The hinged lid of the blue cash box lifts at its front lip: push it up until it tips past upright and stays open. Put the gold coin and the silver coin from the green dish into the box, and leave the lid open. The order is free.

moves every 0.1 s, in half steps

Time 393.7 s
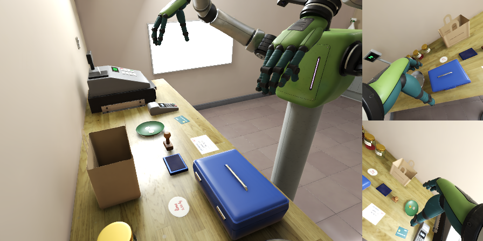C528 R489525449500600500414500449096t515488623i521606624m504606625r487607622l472604602e530505540 L552540368499600500586501551096t515512623i521394624m504394625r487393622l472396602e646522343

hold
Rt507504501i500503499m500501500
Rt537527501i501509496m500509499r500504499
Rt557557487i503525486m500522495r499513495l497504497
Rt549581466i505530479m500538483r497528485l494509493
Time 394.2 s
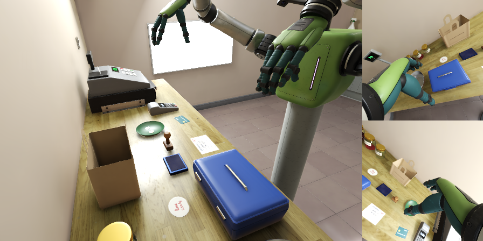C528 R489525449500600500414500449087t554514623i522616620m504617624r487612620l471605602e530505540 L552540368499600500586501551096t515512623i521394624m504394625r487393622l472396602e646522343

Rt509585454i504527478m500534480r496530480l490516486
Rt484559465i503515485m501521484l491516485
Ri501505495m501508492r498509492l495507493
Rt489509496i499500500m500501499l498502497
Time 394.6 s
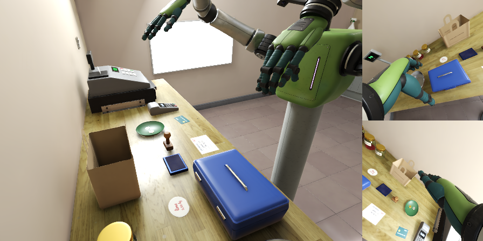C528 R489525449500600499414500449031t563599577i526639602m505652604r483642600l462620590e530505540 L552540368499600500586501551096t515512623i521394624m504394625r487393622l472396602e646522343

Rt495494506i493477518m499479514r500489509l499499501
Rt492479512i491443526m499426519r502449521l502477512
Rt483465510i493422518m501400484r505410499l510438506
Rt471457499i497440504m503423455r506417459l515426476
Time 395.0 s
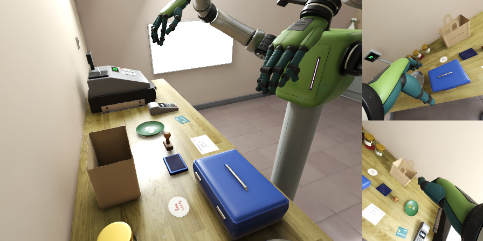C528 R489525449500600500414500449000t550582588i516582629m504575619r484586619l466587605e530505540 L552540368499600500586501551096t515512623i521394624m504394625r487393622l472396602e646522343

Rt473464495i500470497m502468456r506455447l511451456
Rt482477496i500492498l508485466
Rt491490496l503499486
Ri501496499m500500498l501500496
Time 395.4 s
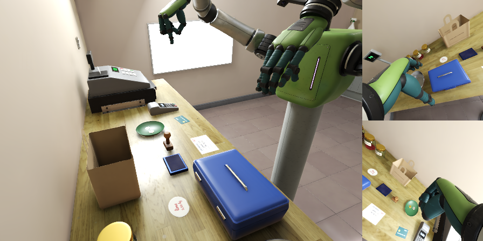C528 R489525449500600500414500449000t523545583i517551626m506543576r490541567l478539562e530505540 L552540368499600500586501551096t515512623i521394624m504394625r487393622l472396602e646522343

Ri501497499 Lm500502500
Rt499500499i500498499 Li498500500m500519499r500511501l500502501
Li496500500m500544485r500542494l502524507
Ri500499500 Li495500500m502554462r502563467l506554496
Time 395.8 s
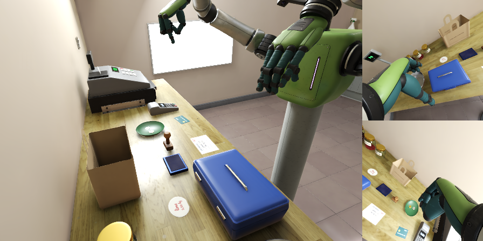C528 R489525449500600499414500449000t521545581i517548624m506544575r490541566l478538560e530505540 L552540368499600500586501551091t515512623i519395624m504418622r487411622l472403606e646522343

Ri500498500 Lm502539457r503549448l507560468
Ri500499500 Li498500500m502516470l505537455
Ll501510466
Ri500501500 Lm500501494
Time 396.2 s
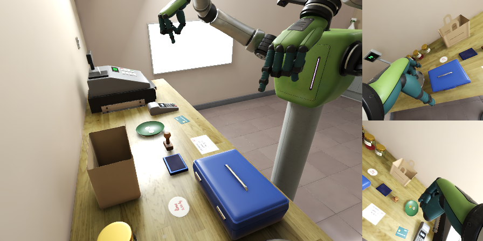C528 R489525449500600499414500449000t521545581i517547624m506544575r490541566l478538560e530505540 L552540368499600500586501551072t515512623i515395624m506456579r490460571l479462566e646522343

Lm500500496r500500498l500498495
Lr500499496l501499497e492512498
Le482530495
Lr500500498l500500499e473544494
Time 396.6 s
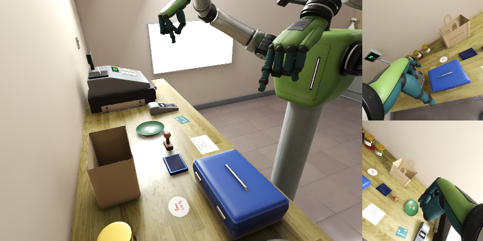C528 R489525449500600500414500449000t521544581i518546624m506544575r490541566l478538560e530505540 L552540368499600500586500551072t515512623i515394624m506456575r490460567l479461560e644525342

Lr500500499e470548497
Le469548498
L500498500e468546500
Le466546503
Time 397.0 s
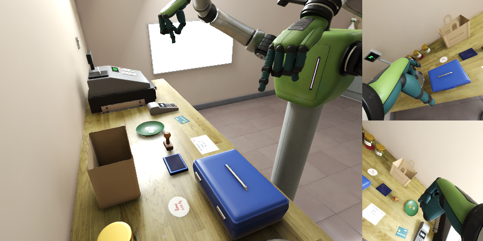C528 R489525449500600500414500449000t521544581i518546624m506544575r490541566l478538560e530505540 L552540368499600500586500551072t515512623i515394624m506456575r490460566l479461560e637536342

Le465548505
Le463548509
R504504498499500502500 L501506498498500503500t500495501i500504501e475544507
R513512494498500503500 L506516497496502507500t500490502i500510502e504538498
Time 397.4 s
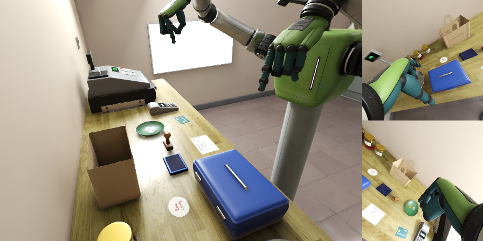C528 R489526448500600499414500449000t521544581i518546624m506544575r490541566l478538560e530505540 L552540368498600500586501551070t515511623i515396624m506456575r490460566l479461560e631546343

R529526486493498508500 L512528495495506513500t500488501i500511501
R545542477489496515500 L517544494494508522500t500489499i500513496
R559556469486496520500 L522556494492508526500t500490494i500511491
R569566463484496521500 L524560495491510527500t500489487i500512484
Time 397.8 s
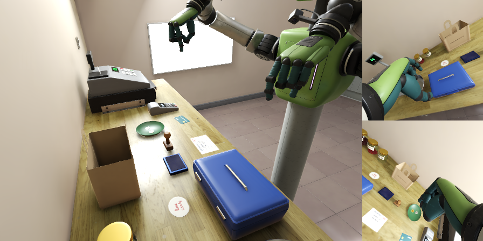C528 R498534444490599492416488448000t521544581i518546624m506544575r490541566l478538560e529508544 L555549367484599496587516546045t515495623i515414621m506456575r490460566l479461560e642555340

R570570462483494522500 L522562498493512528500t501489484i501511486
R568570461483494522500e492512493 L518564501492512530500t501490488i501505492
R569570459483494522500e490508478 L517564503492510530500t500495494i500503498
R567570460483496522500 L514564503493510528500t500497498i500502500
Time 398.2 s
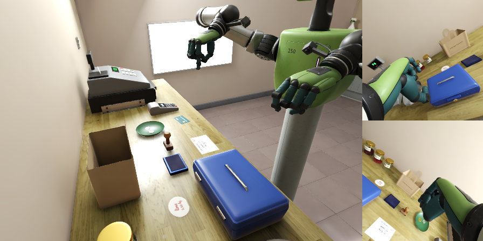C528 R513549435474594479422467447000t521544581i518546624m506544575r490541566l478538560e527511543 L558562366462592492585538538027t516482607i516424608m506456575r490460566l479461560e664565339

R565574459483496522500 L513564505491510527500t500498499
R566574457483494522500 L512566507490510529500t500495499i500504499m500500498r500500498l500500498
R559564462485494519500 L509558508492510526500t500499500i500501500m500500499r499500500l501500500
R540544474489498512500e487516442 L505540507496508519500r500500501
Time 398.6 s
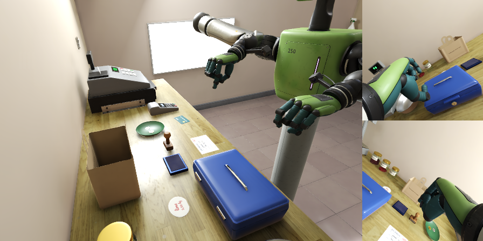C528 R526564426461586467430449449000t521544581i518546624m506544575r490541566l478538560e522517529 L560575367444582489577556529022t516479606i517427607m506456573r490460565l479461559e682567342

R524530482492498509500 L503526506498506512500m500500501r500500501l500500501e528514511
R521524484495498509500 L501522505497504510500i500499500e520530514
R521524484494498506500 L497520510497506510500e510564522
R520526486494498506500 L498520508498506512500e507610543
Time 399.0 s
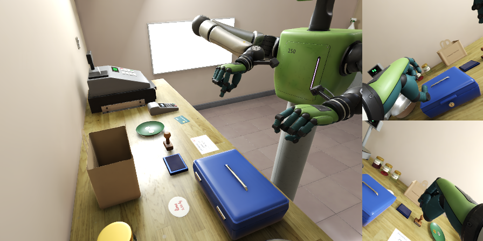C528 R531570422456582462434443451000t521544581i518546624m506544575r490541566l478538560e521520520 L560580369437577490574563524024t516480607i516426608m506456574r490460566l478461560e686575345

R530536480491498511500 L502530504497504514500e515650578
R542550471488498516500 L508544502494506519500e523660610
R551562463487496518500 L507556504493506524500e532642626
R556570458486496520500 L506562506491508527500e535604621
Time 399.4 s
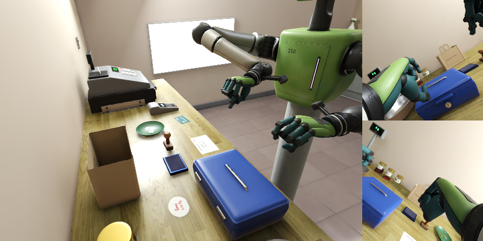C528 R539580416449574455442432455000t521544581i518546624m506544575r490541566l478538560e521528503 L561589370426567490565574518024t516480607i516426608m506456574r490460566l478461560e691606366

R557574457484496521500e515596393 L503564511491510527500e532568601
R561578454483494522500e518634411 L499566511492510530500e527544578
R550576457483496522500e523644439 L494562510492510530500
R531578458484496521500e524636470 L486562508493510528500
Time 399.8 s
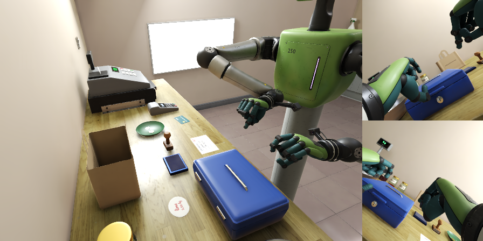C528 R551596406440558445456419462000t521544581i518546624m506544575r490541566l478538560e525553484 L560602372413549492548587509024t516480607i516426608m506456574r490460566l478461560e697617384

R510572462487496518500e521618496 L480554502492510526500
R494552474490496513500e513584514 L478538502494508519500
R487530486493498508500e505550519 L484524500497506514500
R491512495e500522512 L493512501
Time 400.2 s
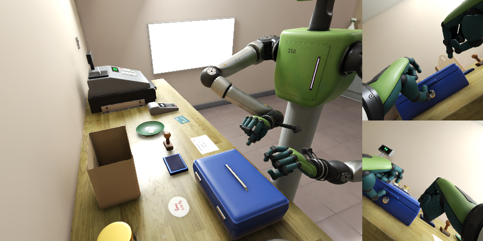C528 R551607400436548440465412468000t521544581i518546624m506544575r490541566l478538560e529572485 L556611372406535495535594502024t516480607i516426608m506456574r490460566l478461560e693619385

R498504499499498502500
hold
hold
R499504497 L501504498
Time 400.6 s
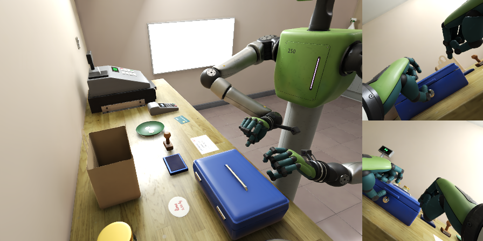C528 R551607400436547439466412468000t521544581i518546624m506544575r490541566l478538560e529573485 L556611372406534495534594502024t516480607i516426608m506456574r490460566l478461560e693619385

R499510497e502520508 L502508497500498500500
R500516496e504530514 L502514497
R499520497e505528512 L498516496
R496514495e502520513 L486514492
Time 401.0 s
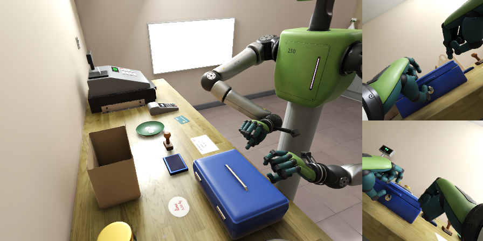C528 R551611399436547439466412468000t521544581i518546624m506544575r490541566l478538560e530578487 L556614372406534494534594502024t516480607i516426608m506456574r490460566l478461560e693620385

R489504496e500514516 L475510488
R484500496e497512517 L470506488
R487500495e497510517 L474502490
R485498494e497510517 L479496493
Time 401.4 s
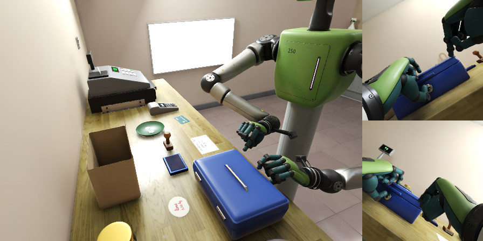C528 R549611398436547439466412468000t521544581i518546624m506544575r490541566l478538560e529581490 L550615369406534494534594502024t516480607i516426608m506456574r490460566l478461560e687621383

R482498495e497510517 L487494495
R481498494e497510517 L492488498
R481500494e498508515 L495484497
R482500492 L495480497
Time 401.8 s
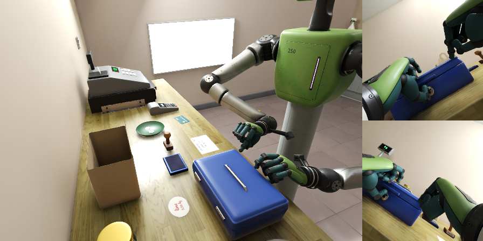C528 R544611396436547439466412468000t521544581i518546624m506544575r490541566l478538560e529583494 L548613368406534494534594502025t517481607i516426608m506456574r490460566l478461560e685621382

R483500493 L495480497
R487500495 L494482499
R489502496 L494482499
Lt499498498
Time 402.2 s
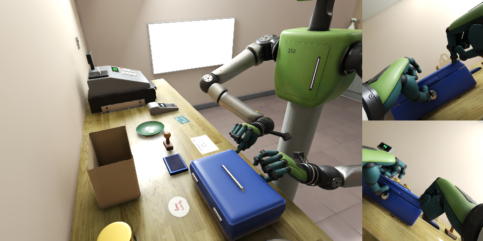C528 R542611395436547439466412468000t521544581i518545624m506544575r490541566l478538560e528583495 L547610368406534494534594502026t517483608i516426608m506456574r490460566l478461560e684620381

L500494500t499497498
hold
Lt499496497
Ri499503501
R500504500 L504494500500498500500
R501510503500498500500i499504501 L504492500t499496497
